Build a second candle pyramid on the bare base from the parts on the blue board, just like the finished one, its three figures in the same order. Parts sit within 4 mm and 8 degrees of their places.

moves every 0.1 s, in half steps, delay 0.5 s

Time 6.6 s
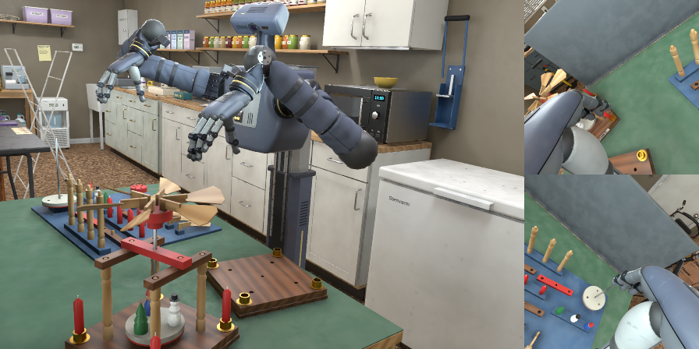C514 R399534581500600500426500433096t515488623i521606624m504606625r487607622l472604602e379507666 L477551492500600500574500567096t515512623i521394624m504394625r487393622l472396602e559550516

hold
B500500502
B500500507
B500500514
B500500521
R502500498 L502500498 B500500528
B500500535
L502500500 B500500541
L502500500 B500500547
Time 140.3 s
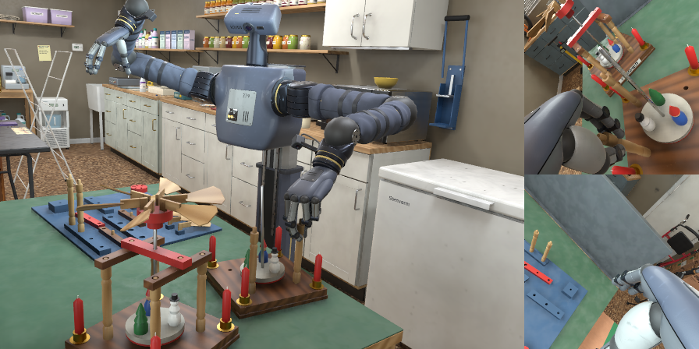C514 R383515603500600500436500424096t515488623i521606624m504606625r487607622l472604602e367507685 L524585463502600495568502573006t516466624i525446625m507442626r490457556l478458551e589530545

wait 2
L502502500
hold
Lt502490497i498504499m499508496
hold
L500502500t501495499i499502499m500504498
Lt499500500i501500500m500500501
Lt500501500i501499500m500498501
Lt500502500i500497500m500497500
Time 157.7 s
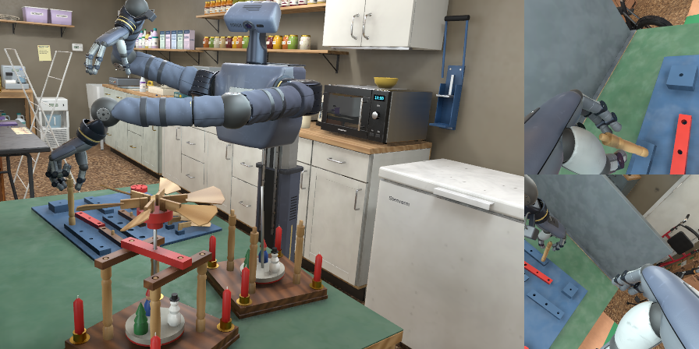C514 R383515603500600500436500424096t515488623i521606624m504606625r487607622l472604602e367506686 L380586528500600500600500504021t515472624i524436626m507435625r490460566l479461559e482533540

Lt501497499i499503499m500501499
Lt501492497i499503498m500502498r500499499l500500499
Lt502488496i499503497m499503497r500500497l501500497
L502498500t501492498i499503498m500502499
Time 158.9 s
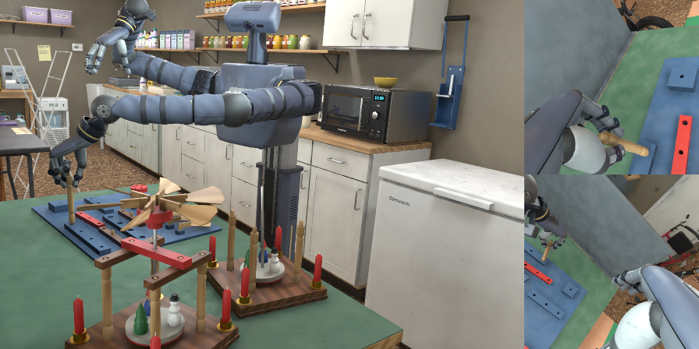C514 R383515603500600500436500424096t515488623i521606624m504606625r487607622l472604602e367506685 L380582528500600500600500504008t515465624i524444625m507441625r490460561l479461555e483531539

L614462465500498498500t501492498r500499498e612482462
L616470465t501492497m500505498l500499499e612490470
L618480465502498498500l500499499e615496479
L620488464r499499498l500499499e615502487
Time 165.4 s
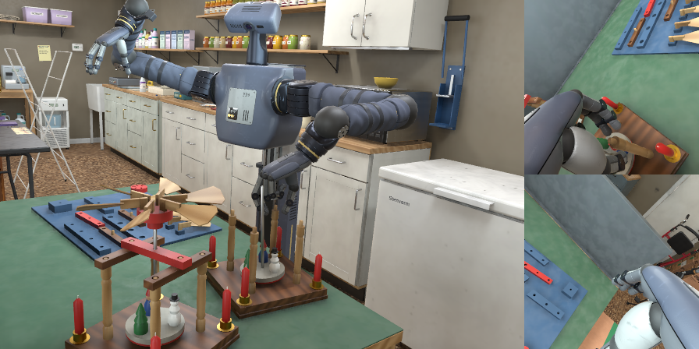C514 R383515603500600500436500424096t515488623i521606624m504606625r487607622l472604602e367506685 L512576486499600498599501512028t515475624i524432626m507432625r490460565l478461559e590528545

L381488532502478500500
L379504532500476500500
L381524532500476500500
L383534531500478502500
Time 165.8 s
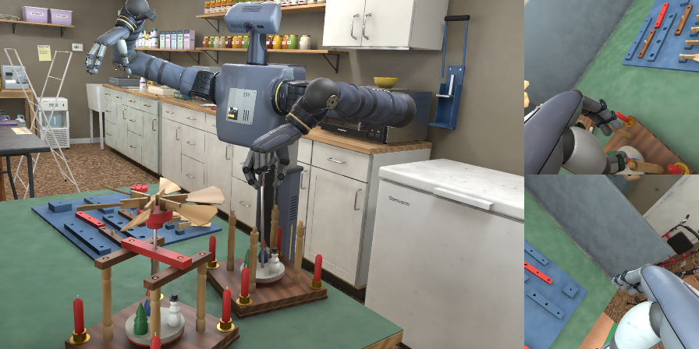C514 R383515603500600500436500424096t515488623i521606624m504606625r487607622l472604602e367506685 L500564490500600498598500519027t515475624i524432626m507432625r490460566l479461560e585528541

L384540529502478502500e412502461
L386544529502478500500e405502466
L386546529500478500500e398506470
L388548530500476502500e392510477
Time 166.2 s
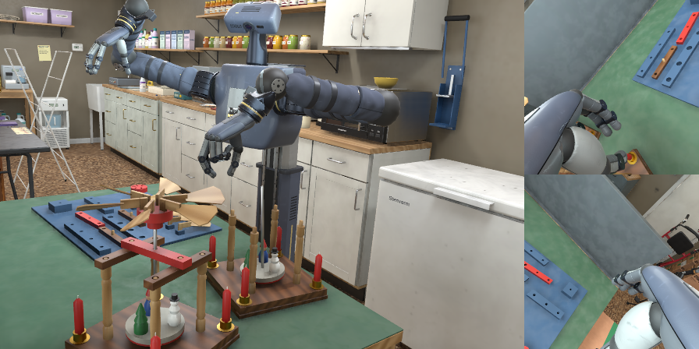C514 R383515603500600500436500424096t515488623i521606624m504606625r487607622l472604602e367506685 L474564497501600498593500536026t515474624i524432626m507433625r490460566l479461560e571526532

L390552528500478502500
L394560527500480500500
L399570526500480500500
L412578522500482502500
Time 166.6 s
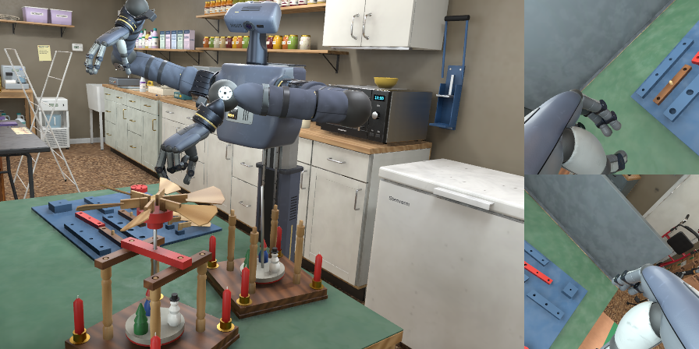C514 R383515603500600500436500424096t515488623i521606624m504606625r487607622l472604602e367506685 L448574503501600500586499551026t515474624i524432626m507433625r490460566l479461560e549527524

L431584516500486502500
L457578509500490500500e446536515
L483562503
L498536500
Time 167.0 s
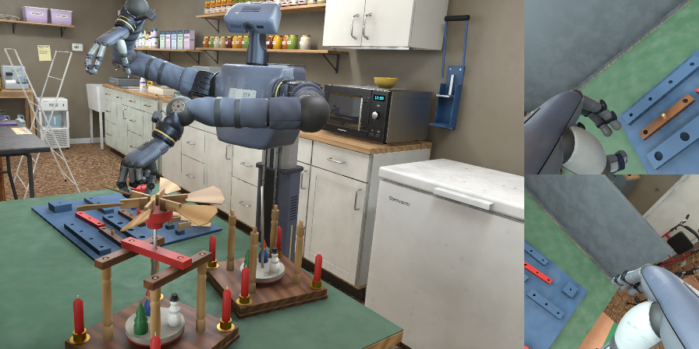C514 R383515603500600500436500424096t515488623i521606624m504606625r487607622l472604602e367506685 L424587510501600500577499564026t515474624i524432626m507433625r490460566l479461560e524533523

L504516499
hold
hold
L500500500
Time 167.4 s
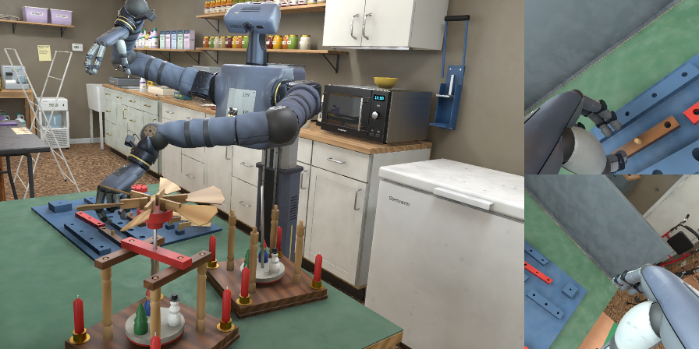C514 R383515603500600500436500424096t515488623i521606624m504606625r487607622l472604602e367506685 L413602513500600500572499569026t515474624i524432626m507433625r490460566l479461560e511540526

L500508500
L500524500
L500534500
L500536500
L500526500t500496500i500506500m500505500
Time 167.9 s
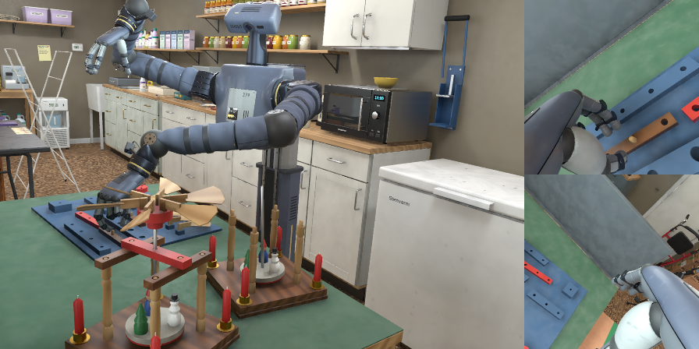C514 R383515603500600500436500424096t515488623i521606624m504606625r487607622l472604602e367506685 L414605513500600500572500569026t515474624i524432626m507433625r490460566l479461560e511542526

L500512500
L500502500i500506500m500505500
Lt500497501i500507500m500505500
Lt500497500i500506500m500505500
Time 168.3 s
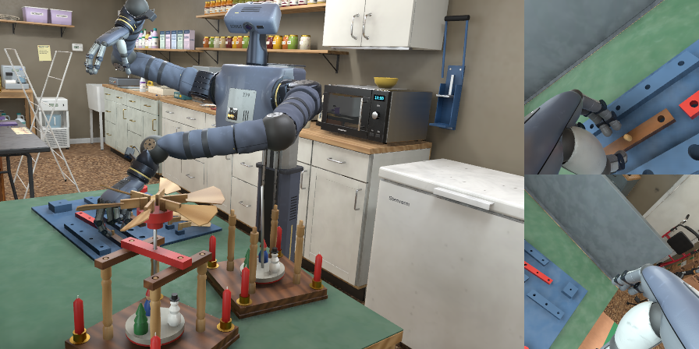C514 R383515603500600500436500424096t515488623i521606624m504606625r487607622l472604602e367506685 L414610513500600500572500569026t515474624i524432626m507433625r490460566l479461560e511545527

Lt500501500i499503499m500506500
L502502500500500500500t500494498i499503498m500502498l500500499
Lt501488497i499505498m499503498r500500497l500500497
Lt502482495i499506498m499504497
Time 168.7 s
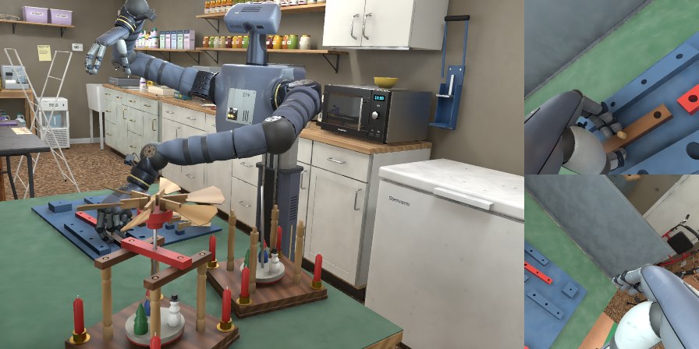C514 R383515603500600500436500424096t515488623i521606624m504606625r487607622l472604602e367506685 L414612512500600500572500569017t515470624i524438626m507438625r490460566l479461560e511546528

Lt501484495r500500497
L500492500i498508497m500507497r500500497l501499498
L500474500l501499498
L505450497500498500500r500500497l501499498e510468492
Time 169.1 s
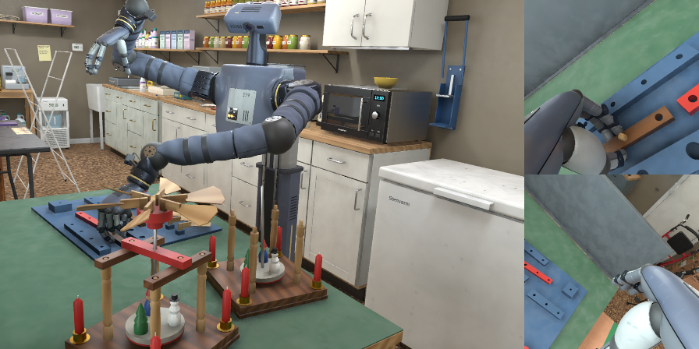C514 R383515603500600500436500424096t515488623i521606624m504606625r487607622l472604602e367506685 L414612513500600500572500569015t515471625i524441625m507441625r490460566l479461559e511546527

L516432491500494500500i499508498r500500497l500500498
L537422481500488500500
L561416470500480500500r500499497l500500498
L580418461500476500500
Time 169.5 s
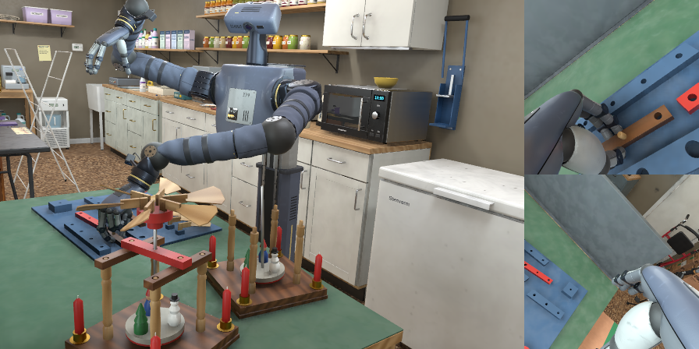C514 R383515603500600500436500424096t515488623i521606624m504606625r487607622l472604602e367506685 L414611513500600500572500569013t515469624i524441625m506440625r490460562l479460556e511545527

L587424457500472500500l500499498e568458490
L591432454500470500500e569460494
L594436452500468498500t502485496r499499499e570468498
L596442451502466498500e571476503
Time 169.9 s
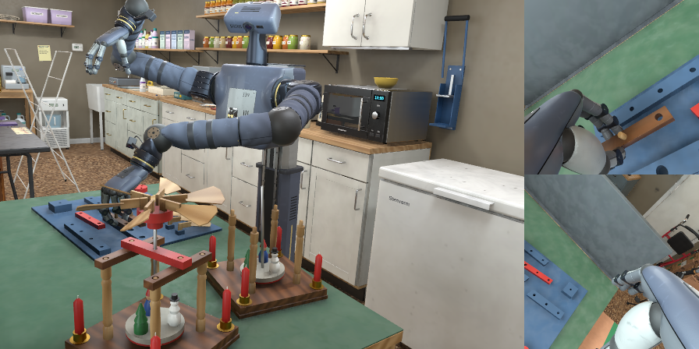C514 R383515603500600500436500424096t515488623i521606624m504606625r487607622l472604602e367506685 L420596510500600500567500574013t515469624i524441626m507440625r490460559l479460554e519536524

L599446449500466500500e568478506
L600448450500466498500r500499499l500499499e562480509
L600448450500466498500e559480512
L599448449500466500500e558480514
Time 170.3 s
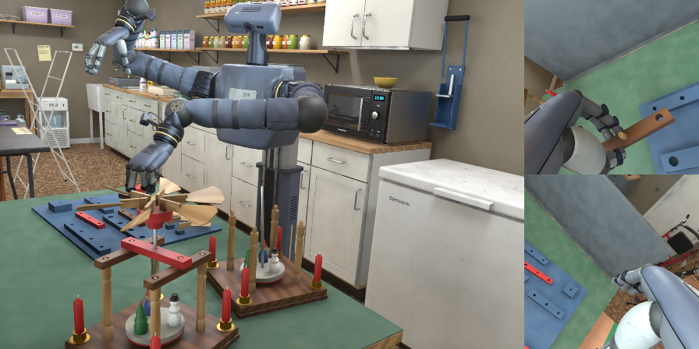C514 R383515603500600500436500424096t515488623i521606624m504606625r487607622l472604602e367506685 L439580500499600499549501587013t515469624i524441626m507440625r490459557l478459552e535529523

L598446451500466500500e552482515
L600448450500464498500
L603456448500462498500
L603466446500460500500
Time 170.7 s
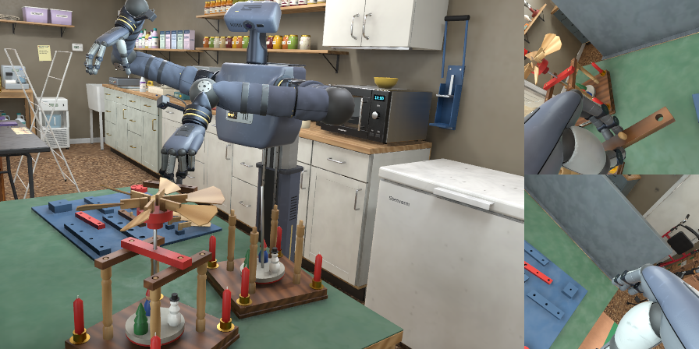C514 R383515603500600500436500424096t515488623i521606624m504606625r487607622l472604602e367507685 L461568488500600500525500597013t515469624i524441626m507440625r490458556l478458551e550524524

L606484444500458500500
L602504444500458498500
L595530446500458498500e521506508
L579552455498464498500e515510505
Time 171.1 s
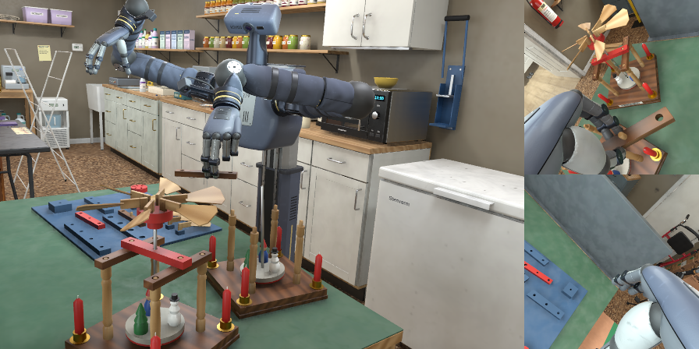C514 R383515603500600500436500424096t515488623i521606624m504606625r487607622l472604602e367507685 L483556477500600500498500600013t515469624i524441626m507440625r490458556l478458551e560521528

L554568468498476500500e513516505
L530568484498486500500
L511554494
L502534500
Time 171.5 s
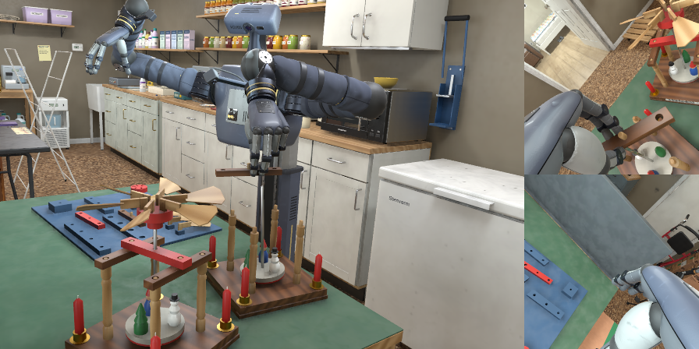C514 R383515603500600500436500424096t515488623i521606624m504606625r487607622l472604602e367506685 L506555465500600500467500594013t515469624i524441626m507440625r490458556l478458551e566522530

L500514502500500500500
hold
hold
hold
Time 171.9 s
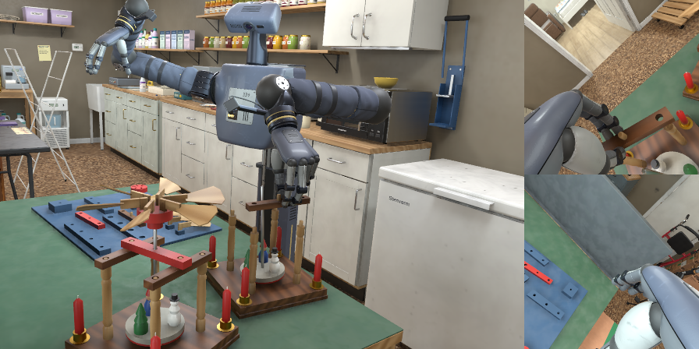C514 R383515603500600500436500424096t515488623i521606624m504606625r487607622l472604602e367506685 L516569459500600499452501588013t515469624i524441626m507440625r490458556l478458551e569526531

L500500498497498504500
L500504498495494505500
L500508500495496505500
L500508500
L500508500
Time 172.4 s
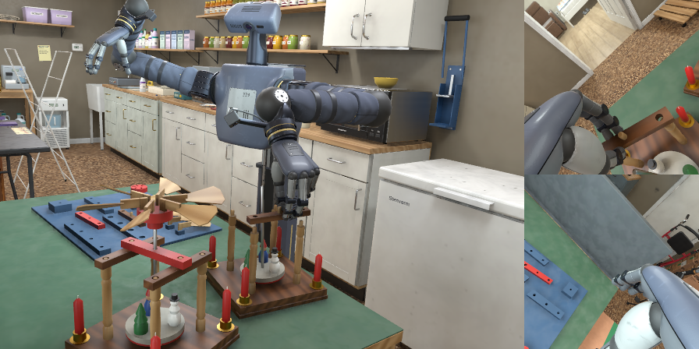C514 R383515603500600500436500424096t515488623i521606624m504606625r487607622l472604602e367506685 L516572459500600499452501587013t515469624i524441626m507440625r490458556l478458551e569526531

L500510500
L500510500
L500508500
L500508502
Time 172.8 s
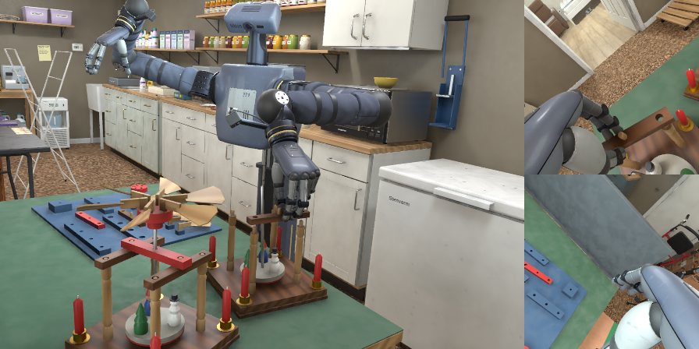C514 R383515603500600500436500424096t515488623i521606624m504606625r487607622l472604602e367506685 L516573458497600496449502586013t515469624i524441626m507440625r490458556l478458551e570527531

L500510502
L500510500
L500508500
L500504500
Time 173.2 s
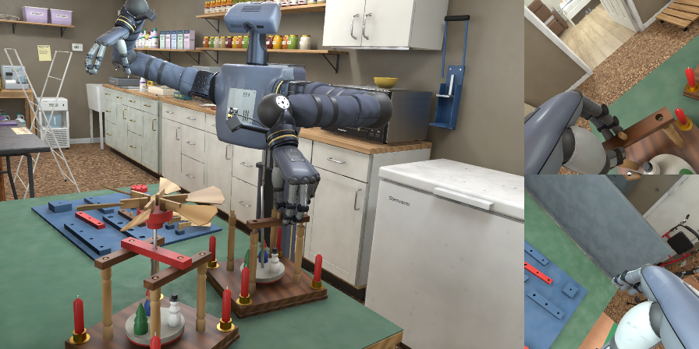C514 R383515603500600500436500424096t515488623i521606624m504606625r487607622l472604602e367506685 L516575458497600496449502586013t515469624i524441626m507440625r490458556l478458551e570528531

hold
L500502500
hold
Lt502489497i499506498m499505498r500499500
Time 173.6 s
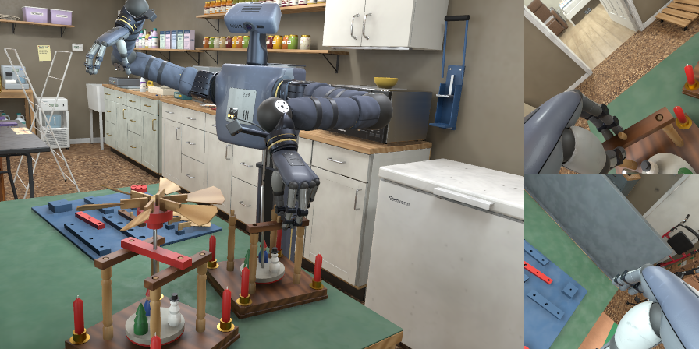C514 R383515603500600500436500424096t515488623i521606624m504606625r487607622l472604602e367506685 L516577458497600496450502586013t515469624i524441626m507440625r490458556l478458551e570528531

Lt501496499i500502499m500502499r500499500
Lt500501500i500499500m500499500r500501500
Lt500502500i500498500m500498500r500501500
Lt500503500i500497500m500497500
Lt500504500i500496500m500496500
Lt500506500i500491500m500493500r500500503l500502503
Lt500503500m500494500r500501503l500501504
Lr500501507l501502506
Li499499500l500501502
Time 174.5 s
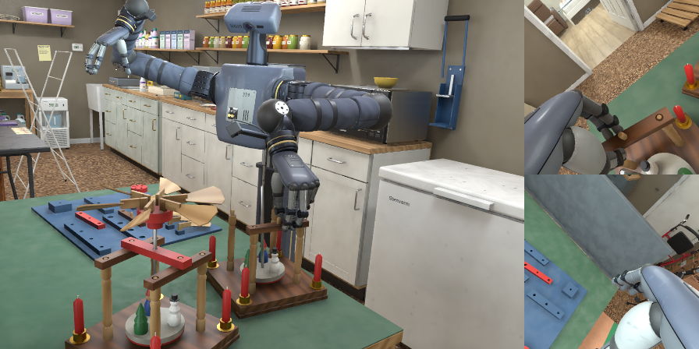C514 R383515603500600500436500424096t515488623i521606624m504606625r487607622l472604602e367506685 L516577458497600496450502586017t515471624i524439626m507439625r490458556l478458551e570528531

L500496500l501502503
L500480502r500500502l501501503
L499462504r500500502
L498444508500502498500r500500502
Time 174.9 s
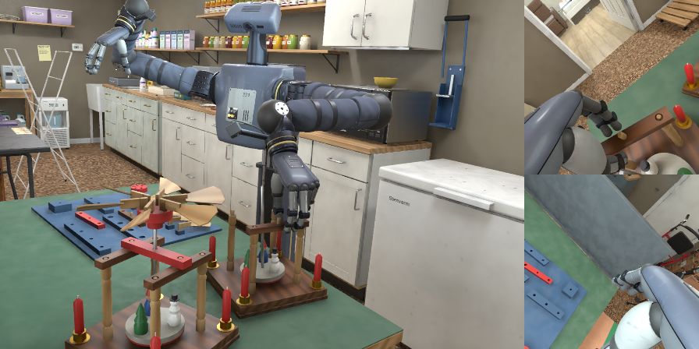C514 R383515603500600500436500424096t515488623i521606624m504606625r487607622l472604602e367506685 L516578458497600496450502586029t515476624i524431626m507432625r490459559l478459554e570528531

L490432516500510498500l500500501
L467426538500526500500
L447428560500540500500e514480509
L427446575502552498500e509482506
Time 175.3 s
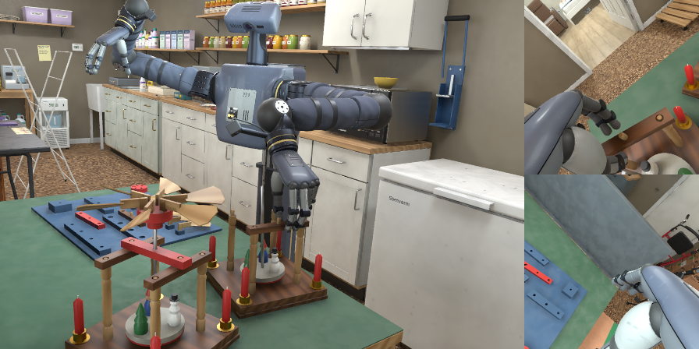C514 R383515603500600500436500424096t515488623i521606624m504606625r487607622l472604602e367506685 L516575458497600496449502586030t515476624i523431626m507431625r490459564l479461558e570527531

L414468578502558498500e498490500
L402494576502560498500e493494496
L399514571502560498500e482500490
L398528567500556500500e474506486
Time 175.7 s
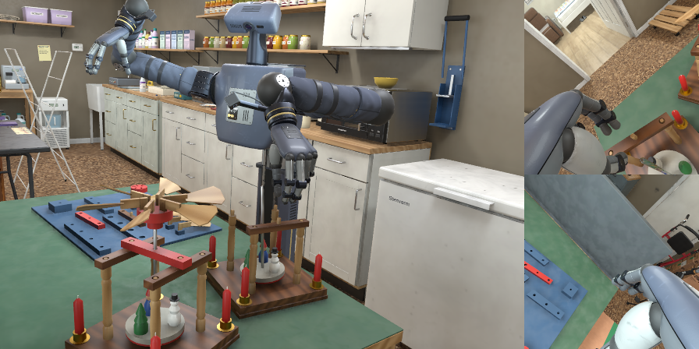C514 R383515603500600500436500424096t515488623i521606624m504606625r487607622l472604602e367506685 L511560465497600496462502592030t515476624i523431626m507431625r490459565l479461559e572524533

L397536564502550500500e467504483
L401540565502546500500
L400540567500540500500
L403538572500532500500
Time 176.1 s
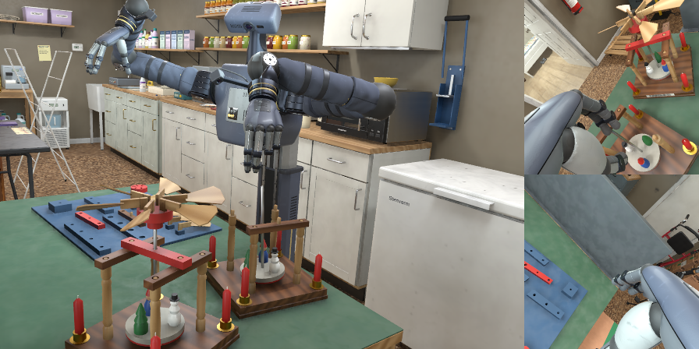C514 R383515603500600500436500424096t515488623i521606624m504606625r487607622l472604602e367506685 L492555482498600498505502600030t515476624i523431626m507431625r490459565l479461559e570522532

L406534578500526500500
L411530584500518500500e422502482
L415528586500512500500e417498485
L416530587500510500500
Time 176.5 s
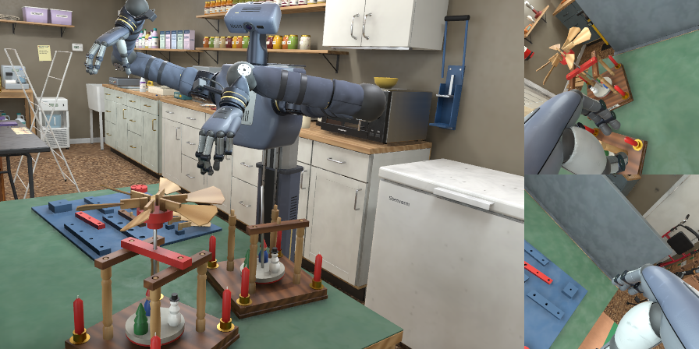C514 R383515603500600500436500424096t515488623i521606624m504606625r487607622l472604602e367506685 L470562496498600500542501591030t515476624i523431626m507431625r490459565l479461559e560524527

L416538587500510500500
L419548583500510500500
L422556578500512498500e407524507
L424566572500514498500e409530514
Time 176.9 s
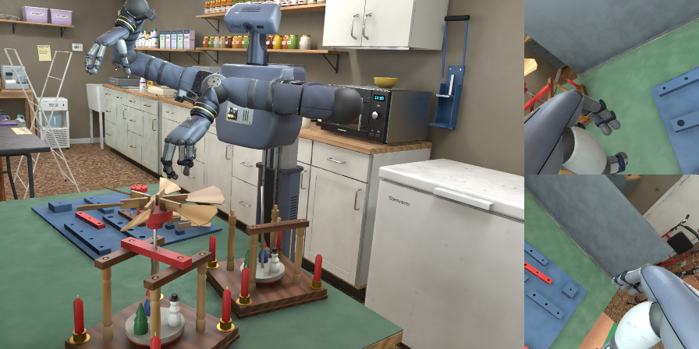C514 R383515603500600500436500424096t515488623i521606624m504606625r487607622l472604602e367506685 L449570514499600500557501582030t515476624i523431626m507431625r490459565l479461559e542525523

L429574567500514500500e416538519
L441582555500512502500e437544519
L457582538500510502500e453544519
L477568520500506500500
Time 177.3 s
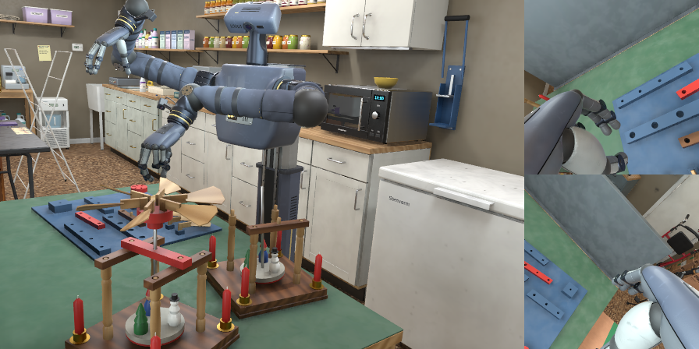C514 R383515603500600500436500424096t515488623i521606624m504606625r487607622l472604602e367506685 L431579533499600500563500577030t515476624i523431626m507431625r490459565l479461559e521529523

L494548507
L502524500
hold
hold
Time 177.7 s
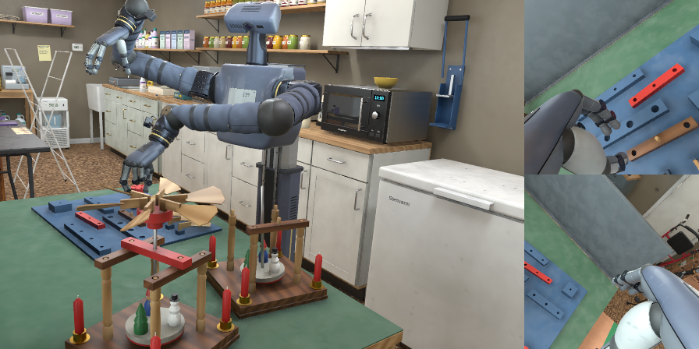C514 R383515603500600500436500424096t515488623i521606624m504606625r487607622l472604602e367506685 L417596547500600500571500571030t515476624i523431626m507431625r490459565l479461559e505538528

hold
L500514500
L500530500
L500538500
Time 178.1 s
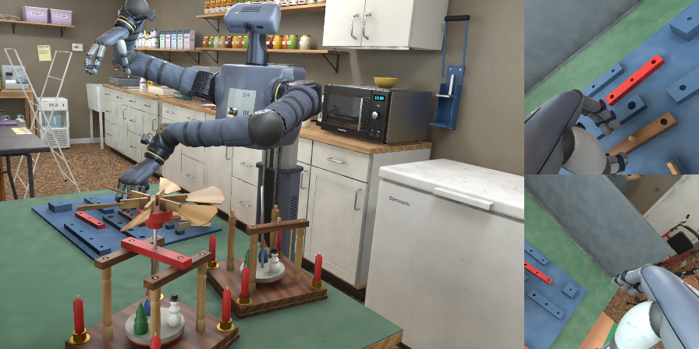C514 R383515603500600500436500424096t515488623i521606624m504606625r487607622l472604602e367506685 L415605548500600500572500569030t515476624i523431626m507431625r490459565l479461559e504542529

L500532500t500496500i500506500m500504500
L500520500t500495500m500505500
Lt500495500i500507499m500505500
Lt500495500i500507499m500504500
